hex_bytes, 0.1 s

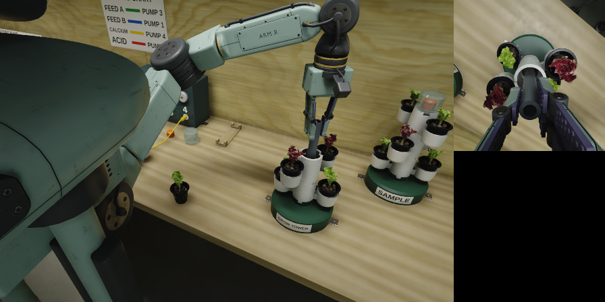R 208 334 570, 1 100 0, -99 1 -11, 19. Base. Camera 606, 0 57 82, 100 1 0

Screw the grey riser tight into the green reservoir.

8008008008037FCA74DE7800800800
